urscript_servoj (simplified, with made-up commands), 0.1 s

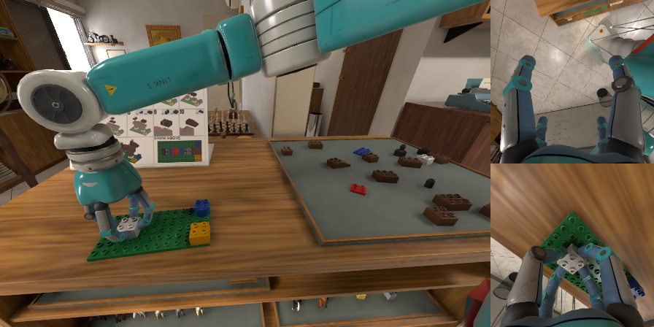R joints 79 18 -85 74 -97 76 9, 460 -13 854, -1 -1 -100, -44 -90 1, 25, tips 0 -19 122, 20 0 122, 0 20 122, -19 0 122. L joints 127 89 -80 108 -47 114 -35, 305 327 1307, 0 0 -100, 0 -100 0, 126, tips 0 73 123, 73 0 123, 0 -73 123, -73 0 123. Torso joints 476. Base. Head -35 28. Camera 151 -53 1098, 72 -51 -46, -58 -82 0
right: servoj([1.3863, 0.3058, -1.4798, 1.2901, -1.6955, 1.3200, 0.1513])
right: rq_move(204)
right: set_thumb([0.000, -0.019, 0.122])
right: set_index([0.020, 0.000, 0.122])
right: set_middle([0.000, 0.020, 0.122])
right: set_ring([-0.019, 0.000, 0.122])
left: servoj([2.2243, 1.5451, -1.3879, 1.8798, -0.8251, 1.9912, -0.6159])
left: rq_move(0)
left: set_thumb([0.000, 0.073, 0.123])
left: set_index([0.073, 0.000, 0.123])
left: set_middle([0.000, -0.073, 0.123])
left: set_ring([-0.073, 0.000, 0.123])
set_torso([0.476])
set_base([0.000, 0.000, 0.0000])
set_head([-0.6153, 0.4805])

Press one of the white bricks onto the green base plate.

right: servoj([1.3824, 0.3038, -1.4820, 1.2865, -1.6956, 1.3174, 0.1486])
right: rq_move(199)
right: set_thumb([0.000, -0.021, 0.122])
right: set_index([0.022, 0.000, 0.122])
right: set_middle([0.000, 0.022, 0.122])
right: set_ring([-0.021, 0.000, 0.122])
left: servoj([2.2236, 1.5445, -1.3883, 1.8787, -0.8258, 1.9912, -0.6168])
set_base([0.000, 0.000, 0.0005])
set_head([-0.6139, 0.4808])
